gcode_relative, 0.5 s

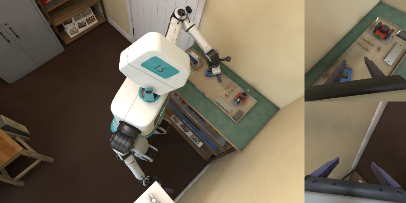R 344 -300 412, 62 15 -77, -78 11 -61, 128. L 361 496 866, 39 20 -90, 46 -89 0, 73. Base. Camera 257 -356 2038, -18 37 -91, 90 44 0

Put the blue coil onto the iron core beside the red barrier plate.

T2 G91 G1 X-63.3 Y24.6 Z-11.5 A-0.8 B1.6 C-12.6 S73.3
